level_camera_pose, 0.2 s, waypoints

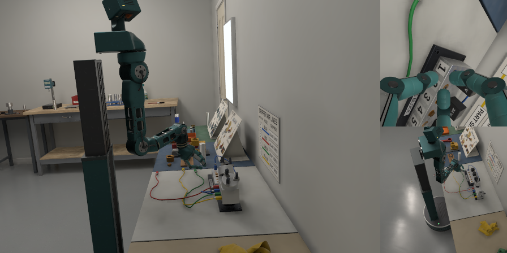R 35 569 1693, 70 71 13, 72 -70 -5, 18, tips 0 -17 152, 15 9 152, -15 9 152. Base. Camera 646, -1 20 98, 100 6 0
R509642673570571513572430495018t500500500i500500500m500500500 B500500500

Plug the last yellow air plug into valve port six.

R502645677558580518580449469019m499500500
